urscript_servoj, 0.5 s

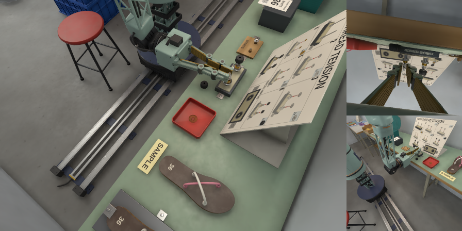R joints 61 74 117 -62 -95 -10, 651 -514 835, 100 0 0, 0 100 -1, 16. Torso joints 146. Camera 792 -947 1381, -31 34 -89, 82 56 -7
servoj([1.0678, 1.2982, 2.0452, -1.0775, -1.6661, -0.1829])
rq_move(233)
set_torso([0.146])

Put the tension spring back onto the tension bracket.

servoj([1.0691, 1.3086, 2.0389, -1.0794, -1.6683, -0.1868])
rq_move(212)
